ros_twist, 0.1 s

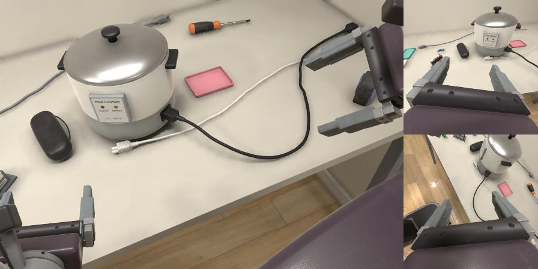R 308 -165 259, 57 50 -66, 82 -44 37, 94. L 422 227 176, 92 -25 -30, -32 -92 -22, 94. Camera 78 153 589, 59 -31 -74, -52 -85 -6

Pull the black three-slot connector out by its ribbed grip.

right_twist: {linear: {x: 0.143, y: 0.041, z: -0.059}, angular: {x: -0.37, y: 0.26, z: -0.56}}
right_gripper: {position: 0.084}
left_twist: {linear: {x: 0.000, y: 0.000, z: 0.000}, angular: {x: 0.00, y: 0.00, z: 0.00}}
left_gripper: {position: 0.094}
